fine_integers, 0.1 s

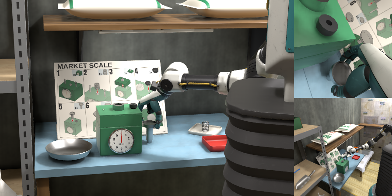R 482 -502 75, -1 0 -100, 92 -39 0, 59, tips 15 9 124, 24 83 125, 6 83 125, -10 43 56, -22 41 51. Base. Camera 62 1148 620, 24 -94 -26, -97 -25 1
48194,-50169,7485,26208,17319,-115,5868,1522,918,12443,2361,8253,12500,563,8318,12515,-1007,4288,5604,-2180,4144,5067,0,0,0

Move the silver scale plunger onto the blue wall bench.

48127,-50195,7958,26198,17315,-105,7194,1521,331,12446,2365,8965,12502,564,9033,12514,-1005,4018,6128,-2132,3983,5538,6,1,-1
